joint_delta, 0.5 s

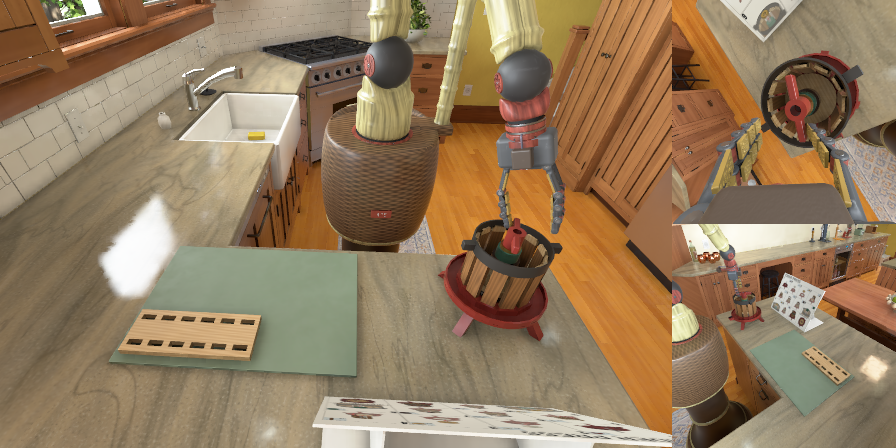R joints -27 -8 42 110 31 18 32, 473 261 240, 21 30 -93, -52 -78 -36, 72. Torso joints 413. Base. Camera 1028 -127 653, -79 -1 -62, -2 100 1

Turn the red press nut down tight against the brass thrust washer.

R504490511499519499479498 B500500500
